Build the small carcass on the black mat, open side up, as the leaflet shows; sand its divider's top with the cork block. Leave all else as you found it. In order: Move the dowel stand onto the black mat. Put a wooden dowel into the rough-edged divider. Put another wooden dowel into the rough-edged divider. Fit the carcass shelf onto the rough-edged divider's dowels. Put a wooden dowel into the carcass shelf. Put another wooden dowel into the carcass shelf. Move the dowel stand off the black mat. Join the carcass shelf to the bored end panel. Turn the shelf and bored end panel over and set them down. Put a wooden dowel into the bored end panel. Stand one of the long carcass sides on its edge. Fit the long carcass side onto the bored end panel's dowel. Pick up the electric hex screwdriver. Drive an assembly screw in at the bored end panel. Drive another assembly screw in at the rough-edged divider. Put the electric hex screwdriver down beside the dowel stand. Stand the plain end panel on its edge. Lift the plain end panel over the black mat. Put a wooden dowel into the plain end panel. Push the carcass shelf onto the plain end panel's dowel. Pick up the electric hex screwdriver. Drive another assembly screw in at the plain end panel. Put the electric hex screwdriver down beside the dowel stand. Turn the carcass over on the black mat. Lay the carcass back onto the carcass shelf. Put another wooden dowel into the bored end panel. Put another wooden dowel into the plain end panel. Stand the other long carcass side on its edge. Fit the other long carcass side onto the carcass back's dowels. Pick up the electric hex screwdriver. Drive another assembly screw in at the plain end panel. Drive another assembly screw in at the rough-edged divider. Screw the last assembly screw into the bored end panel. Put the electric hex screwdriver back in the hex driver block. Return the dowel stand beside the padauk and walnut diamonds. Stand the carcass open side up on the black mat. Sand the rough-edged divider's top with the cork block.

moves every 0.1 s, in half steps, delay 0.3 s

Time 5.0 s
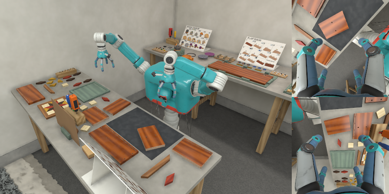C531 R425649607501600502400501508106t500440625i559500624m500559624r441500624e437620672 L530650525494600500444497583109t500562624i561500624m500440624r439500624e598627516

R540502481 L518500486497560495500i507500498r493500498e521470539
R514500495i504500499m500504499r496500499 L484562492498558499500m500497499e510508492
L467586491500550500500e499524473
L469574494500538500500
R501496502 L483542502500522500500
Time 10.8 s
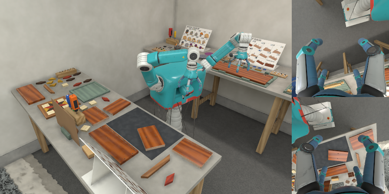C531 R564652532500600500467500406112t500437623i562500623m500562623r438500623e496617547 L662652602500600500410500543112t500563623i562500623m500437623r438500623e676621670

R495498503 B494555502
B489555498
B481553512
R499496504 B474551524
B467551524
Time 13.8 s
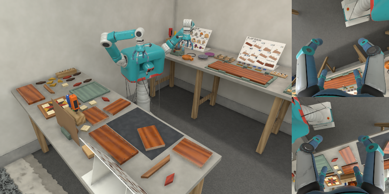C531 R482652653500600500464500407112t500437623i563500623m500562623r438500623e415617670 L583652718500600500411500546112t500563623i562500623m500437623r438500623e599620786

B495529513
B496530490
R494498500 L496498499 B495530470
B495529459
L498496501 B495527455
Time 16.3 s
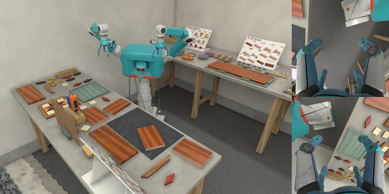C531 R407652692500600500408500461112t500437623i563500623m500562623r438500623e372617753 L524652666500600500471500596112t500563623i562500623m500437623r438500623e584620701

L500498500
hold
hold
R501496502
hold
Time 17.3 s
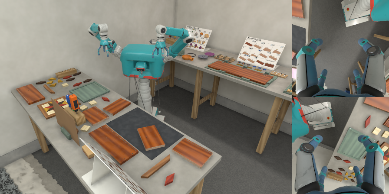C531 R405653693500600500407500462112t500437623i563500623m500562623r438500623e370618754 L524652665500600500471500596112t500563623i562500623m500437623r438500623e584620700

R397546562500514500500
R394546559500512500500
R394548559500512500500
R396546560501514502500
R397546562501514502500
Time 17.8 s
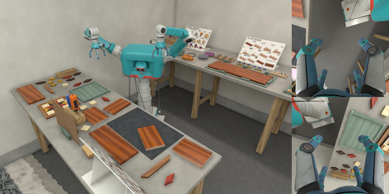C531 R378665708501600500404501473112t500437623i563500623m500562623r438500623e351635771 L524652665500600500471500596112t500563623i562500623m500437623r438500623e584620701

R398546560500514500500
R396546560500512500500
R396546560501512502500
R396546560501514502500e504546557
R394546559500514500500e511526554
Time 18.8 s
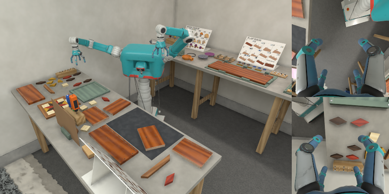C531 R320693740501600500400501499112t500437623i563500623m500562623r438500623e346665803 L524652666500600500471500596112t500563623i562500623m500437623r438500623e584620701

R398546558499514502500
R415538550501510502500
R435528537501508502500
R464514518
R488504505
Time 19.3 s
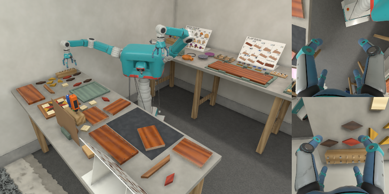C531 R292705756500600500401500511112t500437623i563500623m500562623r438500623e346663803 L524652666500600500471500596112t500563623i562500623m500437623r438500623e584620701

hold
hold
hold
hold
hold
R501498498
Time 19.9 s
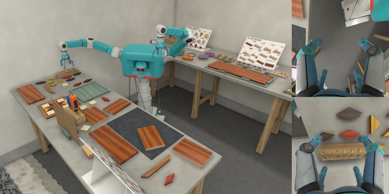C531 R288708758500600500401500512112t500437623i563500623m500562623r438500623e346663801 L524652666500600500471500596112t500563623i562500623m500437623r438500623e584620701

hold
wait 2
R490506508498498499500
R477516517498494499500
R467526522500492500500
R462534525501490498500
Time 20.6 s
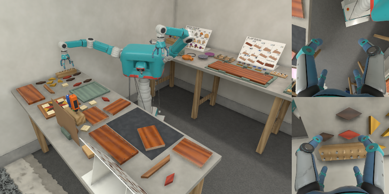C531 R287708758500600500401500512112t500437623i563500623m500562623r438500623e345663800 L524652666500600500471500596112t500563623i562500623m500437623r438500623e584620701

R465544524501490498500
R472552520500492500500
R484560512499496502500
R497564505
R499550502
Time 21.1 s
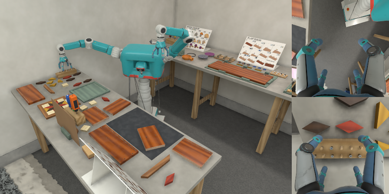C531 R278720764501600500400501503112t500437623i563500623m500562623r438500623e343662794 L524652666500600500471500596112t500563623i562500623m500437623r438500623e584620701

R499528502
R500510500
hold
R501498502
Rt500505500i497500500m500497500r503500500
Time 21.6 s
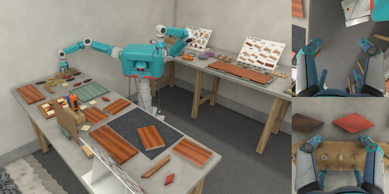C531 R277731765500600500400500503112t500437623i563500623m500562623r438500623e343662791 L524652666500600500471500596112t500563623i562500623m500437623r438500623e584620701

Rt500513500i489500500m500489500r511500500
Ri489500500m500489500r511500500
Ri489500500m500489500r511500500
Rt500501500i489500500m500489500r511500500
Rt500491500i501500500m500489500r511500500
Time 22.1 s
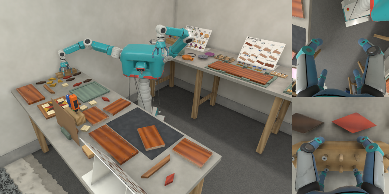C531 R277731765500600500400500503094t500447623i554500623m500554623r446500623e343662792 L524652666500600500471500596112t500563623i562500623m500437623r438500623e584620701

Rt500501501i490500500
Rt500521498i465500493m500468492r532500492
Rt500539492i446500479m500451479r549500479
Rt500539489i442500473m500447473r553500473
hold
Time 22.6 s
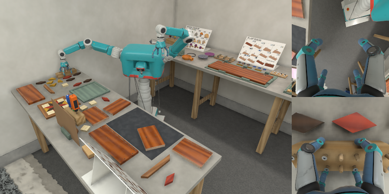C531 R277731765500600500400500503083t500448624i551500623m500545623r454500623e343662792 L524652666500600500471500596112t500563623i562500623m500437623r438500623e584620701

R500496500
Rr552500474
hold
hold
hold
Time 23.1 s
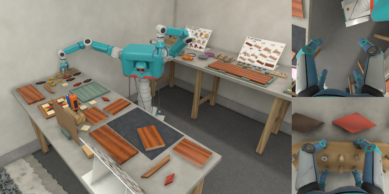C531 R277731765500600500400500503080t500451623i549500623m500544623r456500623e343662792 L524652666500600500471500596112t500563623i562500623m500437623r438500623e584620701

hold
hold
hold
R500494500i444501474r551501474
Ri444501474r551501474
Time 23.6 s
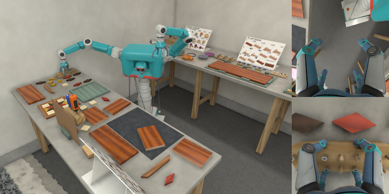C531 R277731765500600500400500503080t500451623i549500623m500544623r456500623e343662792 L524652666500600500471500596112t500563623i562500623m500437623r438500623e584620701

Ri444501474r551501474
Ri444501474r551501474
R501492502i444502474r551502475
R501478502i444502474r551502475
R504458499i444502474r551502474
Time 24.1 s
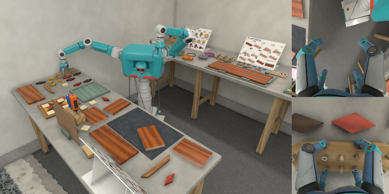C531 R277731765500600500400500503080t500451623i549500623m500544623r456500623e343662791 L524652666500600500471500596112t500563623i562500623m500437623r438500623e584620701

R514430487i444502474r552502474e506490516
R518408472i444502474m500449474r551502474
R507412442499500498500i444502474r551502474
R491428407495500497500i444502474r551502474
R488444385495500495500i444502474m500448474r551502475
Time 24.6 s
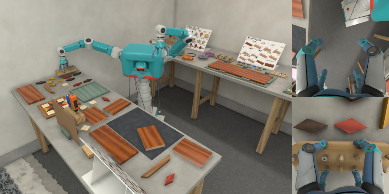C531 R279718762500600500400500503080t500451623i549500623m500544623r456500623e344661794 L524652666500600500471500596112t500563623i562500623m500437623r438500623e584620701

R497452384495502495500i444502474r551502474
R529454406i444503474r551503474
R561456433500500500500i444503474r551503474
R582452447i444503474m500449474r551503474
R597450445500498500500i444503474r552503474
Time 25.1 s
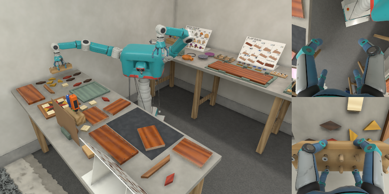C531 R280703734505600496400505504080t500451623i549500623m500544623r456500623e341659771 L524652665500600500471500596112t500563623i562500623m500437623r438500623e584621701

R606450443502498501500i444503474r552503474
R610450444i444503474r552503474
R610448444i444503474r551503474
R608448443i444503474r551503474e506478483
R610448442501498498500i444503474r551503474e507472473
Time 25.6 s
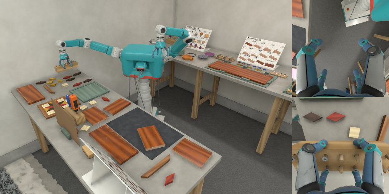C531 R307691718503600497400503503080t500451623i549500623m500544623r456500623e342655779 L524652665500600500471500596112t500563623i562500623m500437623r438500623e584620701

R610448444502498501500i444503474r551503474e509472465
R611450448i444503474r551503474e511472459
R613448453i444504474r551504474e513470458
R616448460i444504474r551504474e517466457
R617450464500500500500i444504474r551504474
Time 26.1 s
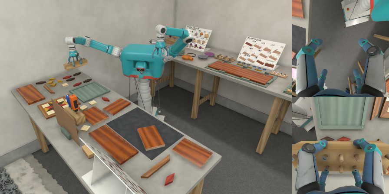C531 R337679703503600499400503502080t500451623i549500623m500544623r456500623e345649771 L524652665500600500471500596112t500563623i562500623m500437623r438500623e584620701

R618450469t500536491i444504474r551504474
R617450471500500500500i444504474r551504474
R619450471i444504474r552504474
R620450469499500502500i444504474r552504474e546454442
R618450469i444504474r552504474e556450442
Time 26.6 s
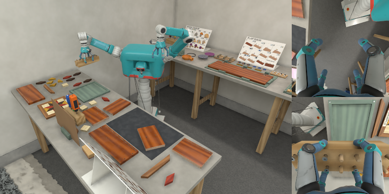C531 R369666693502600499400502503080t500451623i549500623m500544623r456500623e351639758 L524652665500600500471500596112t500563623i562500623m500437623r438500623e584620701

R617450471i444504474m499448474r551504474e563454442
R617450471500500500500i444504474m499448474r551504474e569456440
R618450469i444504474m499449474r551504474e580458440
R608454472499500502500t500535491i444504474m499449474r552504474
R590462480i444504474m499449474r551504474
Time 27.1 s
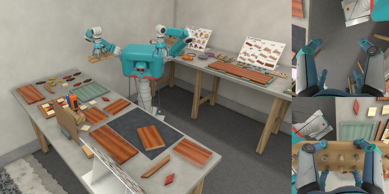C531 R402654684501600499400501503080t500451623i549500623m500544623r456500623e367627742 L524652665500600500471500596112t500563623i562500623m500437623r438500623e584620701

R557472488500500500500i444504474m499449474r551504474
R524484496i444504474m499448474r552504474
Ri444504474m499448474r552504474
Ri444504474m499449474r552504474
Ri444504474m499449474r551504474
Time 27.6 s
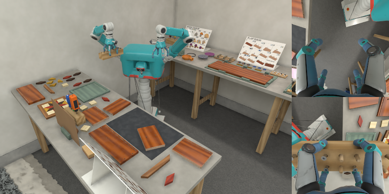C531 R422646678500600500400500503080t500451623i549500623m500544623r456500623e382621732 L524652665500600500471500596112t500563623i562500623m500437623r438500623e584620701

Ri444505474m499449474r551505474
Ri444505474m499449474r551505474
R499496504i444505474m499449474r551505474
Ri444505474m499449474r551505474
Ri444505474m499449474r551505474
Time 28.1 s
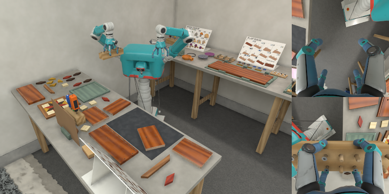C531 R422646679500600500400500503080t500451623i549500623m500544623r456500623e382621732 L524652665500600500471500596112t500563623i562500623m500437623r438500623e584620701

Ri444505474m499449474r551505474
Ri444505474m499449474r551505474
R501494504i444505474m499449474r551505474
Ri444505474m499449474r551505474 B500500505
Ri444505474m499449474r551505474 B500500514
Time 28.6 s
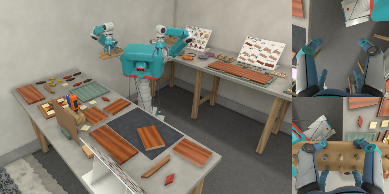C531 R421646679500600500400500503080t500451623i549500623m500544623r456500623e382621733 L524652665500600500471500596112t500563623i562500623m500437623r438500623e584620701

Rt500534492i444505474m499449474r551505474 B500500527
R503494503i444505474m499449474r551505474 L503496505 B500501537
Ri444505474m499449474r552505474 B500502545
Ri444505475m499448474r552505474 L502498501 B500503553
Ri444505475m499448474r552505474 B500505561
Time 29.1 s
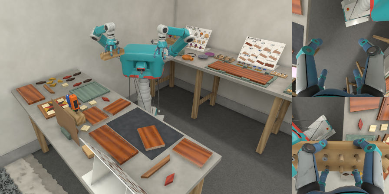C531 R427646675500600500400500496080t500451623i549500623m500544623r456500623e384621726 L530652669500600500465500594112t500563623i562500623m500437623r438500623e588620708

R504494501i444505475m499448474r552505474 B500507566
Ri444505474m499449474r551505474 L501498502 B500509570
Ri444505474m499449474r551505474 B500512572
Ri444506474m499449474r551505474 B501514574
Ri444506474m499449474r552506474 B501517574
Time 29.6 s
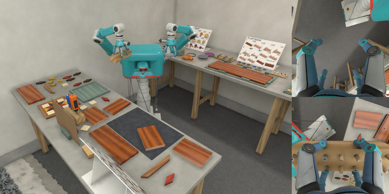C531 R449646663500600500404500473080t500451623i549500623m500544623r456500623e395621703 L551652682500600500444500583112t500563623i562500623m500437623r438500623e597621733

Ri444506474m499449474r551506474 B500520571
Ri444506474m499449474r551506474 B500523565
Ri444506474m499449474r551506474 B500526564
Ri444506474m499449474r552506474 B499528558
Ri444506474m499449474r552506474 L502498501 B499531550
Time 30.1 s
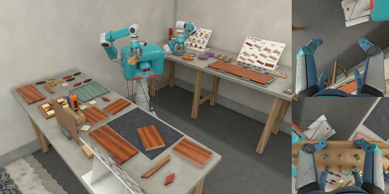C531 R479646655501600500416500446080t500451623i549500623m500544623r456500623e416621677 L571652703500600500422500563112t500563623i562500623m500437623r438500623e601621766

Ri444506474m499449474r552506474 B499533547
Ri444506474m499449474r551506474 B498535534
Ri444506474m499449474r551506474 B497538522
Rt500533492i444506474m499449474r551506474 L494496500 B497538522
Ri444506474m499449474r551506474 B497540513
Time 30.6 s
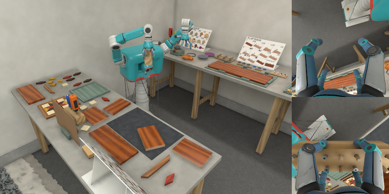C531 R502646654500600500429500429080t500451623i549500623m500544623r456500623e435621662 L582652720500600500411500545112t500563623i562500623m500437623r438500623e597621788

Ri444506474m499449474r552506473
R496496501i444506475m499449474r552506473 B498541492
R493494502i444506475m499449474r552506473 B503541484
Ri444506474m499448473r552506473 B509541466
Ri444506474m499449473r552506473 L501498496 B513541448
